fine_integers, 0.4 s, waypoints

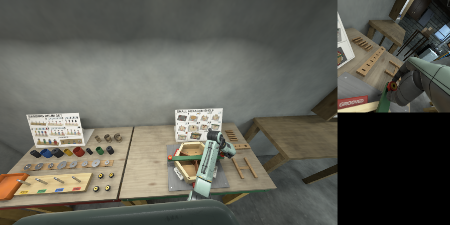R 451 459 135, 0 0 -100, 100 -10 0, 15, tips 19 33 149, 20 80 150, 9 54 76, -13 52 67. Base. Head 86 42. Camera 36 84 902, 5 74 -67, 100 -7 0
45112,45862,13522,23246,21093,-5,1502,1878,3302,14865,2032,8034,14973,854,5394,7572,-1340,5214,6748,0,0,0,15008,7326

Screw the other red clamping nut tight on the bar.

45119,45865,13518,23237,21096,-14,2597,1875,2485,14866,1922,8831,14977,805,5225,8576,-1338,5088,7394,-40,-2,3,14998,7326
